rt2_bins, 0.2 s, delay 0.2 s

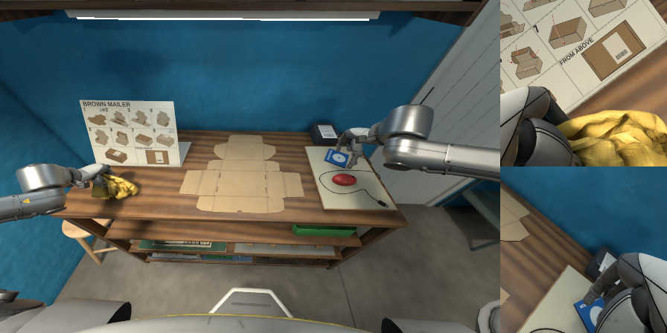R 586 -316 1008, 0 0 -100, 100 9 0, 47, tips 12 8 134, 16 94 135, 7 47 80, -11 44 71. L 525 599 860, 7 0 -100, -100 -2 -7, 0, tips 17 -41 135, 26 -53 135, 8 -54 137, -11 -52 132. Base. Head 3 47. Camera 133 5 1430, 67 3 -74, 5 -100 0

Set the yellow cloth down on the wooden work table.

0 128 128 128 128 128 128 140 128 128 128 128 128 128 128 128 128 128 128 128 128 128 128 128 128 128 135 125 148 129 127 113 128 128 118 127 128 118 128 128 128 128 128 128
